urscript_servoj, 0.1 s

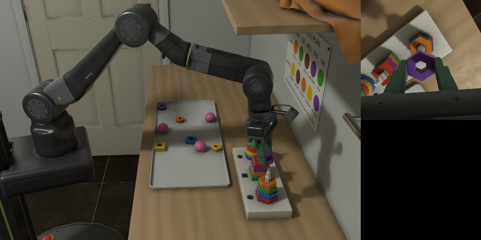R joints 31 58 43 -3 69 17, 635 -440 976, 12 -12 -99, -74 -67 -1, 39. Torso joints 463. Base. Camera 154 -1232 1619, 25 83 -50, 95 -30 -3
servoj([0.5489, 1.0093, 0.7578, -0.0461, 1.2085, 0.2983])
rq_move(165)
set_torso([0.463])
set_base([0.000, 0.000, 0.0000])

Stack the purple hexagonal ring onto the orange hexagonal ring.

servoj([0.5523, 1.0425, 0.6950, -0.0518, 1.2361, 0.2788])
rq_move(195)
